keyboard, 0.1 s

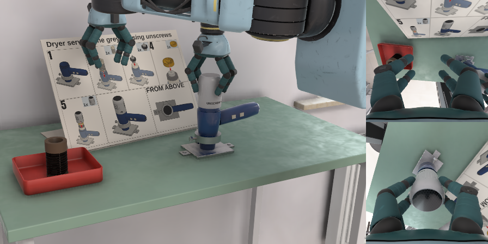R 76 309 1203, 0 100 0, -89 0 45, 42, tips 19 -29 130, 19 29 131, -19 30 131, -19 -29 131. L -173 241 1176, 0 100 0, 83 0 56, 51, tips 19 34 131, 19 -33 131, -19 -33 131, -19 33 131. Base. Camera 477, 1 32 95, 100 -3 0

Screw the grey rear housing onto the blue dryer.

R> q1 x15 L> x1
